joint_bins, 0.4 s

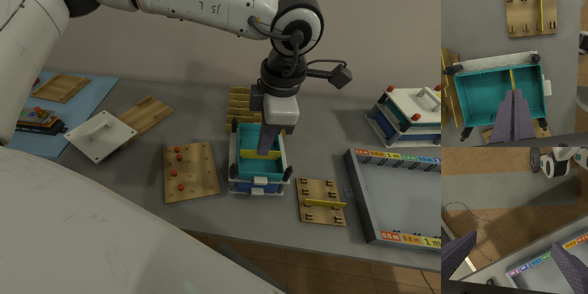R joints 139 88 -116 116 -78 109 -132, 329 -425 219, 0 0 -100, 30 95 0, 128. L joints 107 27 -106 102 -76 79 7, 435 89 127, 0 0 -100, -90 -43 0, 2. Torso joints 333. Base. Head 29 52. Camera 136 36 495, 54 30 -78, 48 -88 0

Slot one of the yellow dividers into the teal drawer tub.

128 128 128 128 128 128 128 255 123 128 125 129 122 123 130 8 128 128 128 128 128 128
